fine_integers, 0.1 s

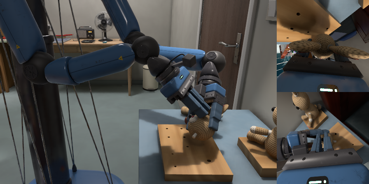R 624 15 932, 68 24 -69, 7 -96 -26, 12. L 623 28 876, 15 -72 -68, 84 -26 47, 72. Base. Camera 794 -542 1188, -53 78 -34, 83 56 0
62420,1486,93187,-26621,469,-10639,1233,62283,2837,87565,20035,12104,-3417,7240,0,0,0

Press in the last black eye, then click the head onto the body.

62669,1528,92052,-26706,457,-10622,0,62247,2715,88083,20029,11948,-3389,6240,-10,2,2
